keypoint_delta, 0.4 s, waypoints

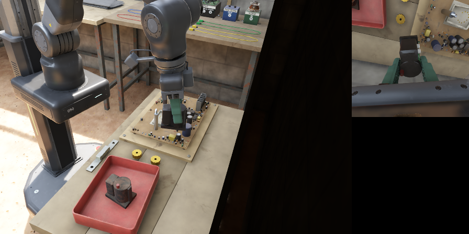R 27 375 526, 18 98 -1, 4 1 100, 38. Camera 1375, 3 59 80, 100 -6 0

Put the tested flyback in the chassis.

R484501575524500548461499509
